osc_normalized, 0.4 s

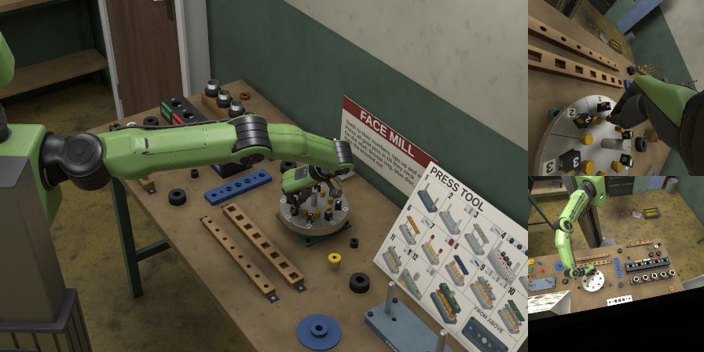R 332 -610 888, 33 -4 -94, 7 100 -2, 0, tips 14 41 124, 17 51 125, 6 44 69, -10 41 61. Base. Camera -1043 -579 2063, 78 3 -62, 4 -100 -1

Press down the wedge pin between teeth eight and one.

[0.010, -0.003, -0.011, 0.008, 0.000, 0.002, 0.99, 0.000, 0.000, 0.000, -0.004, -0.005, 0.004, 0.000, 0.000, 0.000, 0.000, 0.000, 0.000, 0.000, 0.000, 0.000]
